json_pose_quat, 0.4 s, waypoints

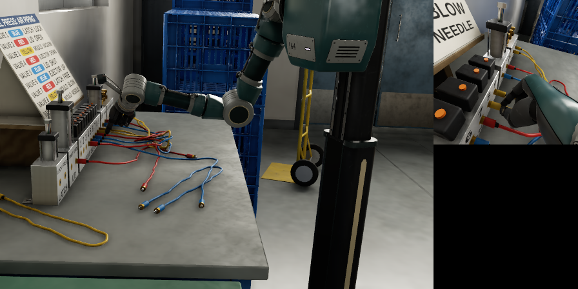R 502 -481 59, 42 -21 -89, -35 -93 6, 0, tips 14 43 123, 16 56 126, 6 44 65, -10 40 58, -21 40 53. Base. Camera 775 1120 492, -37 -89 -28, -93 37 5
{"arm": {"position": [0.502, -0.481, 0.059], "rotation": [0.069, 0.956, -0.168, 0.229], "gripper": 0.000, "thumb": [0.014, 0.043, 0.123], "index": [0.016, 0.056, 0.126], "middle": [0.006, 0.044, 0.065], "ring": [-0.010, 0.040, 0.058], "little": [-0.021, 0.040, 0.053]}, "base": [0.000, 0.000, 0.000]}

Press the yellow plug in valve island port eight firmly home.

{"arm": {"position": [0.502, -0.481, 0.058], "rotation": [0.070, 0.955, -0.164, 0.236], "thumb": [0.019, 0.069, 0.109], "index": [0.023, 0.019, 0.107], "middle": [0.006, 0.045, 0.064], "ring": [-0.011, 0.042, 0.057], "little": [-0.021, 0.041, 0.052]}, "base": [0.000, 0.000, 0.002]}
